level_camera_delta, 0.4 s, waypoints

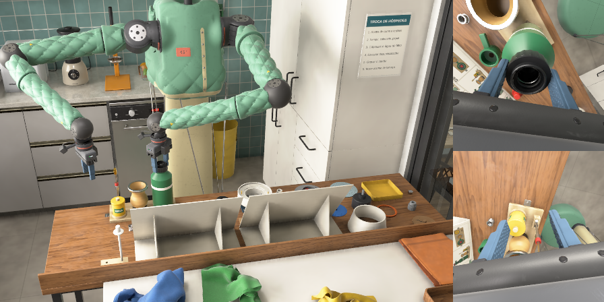R -568 1050 1720, 0 100 1, -60 0 80, 60. L -277 1056 1789, 0 100 0, 58 0 81, 59. Base. Camera 2081, 0 48 88, 100 -1 0

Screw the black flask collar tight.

R500500500 L500498500500600501489 B500500500
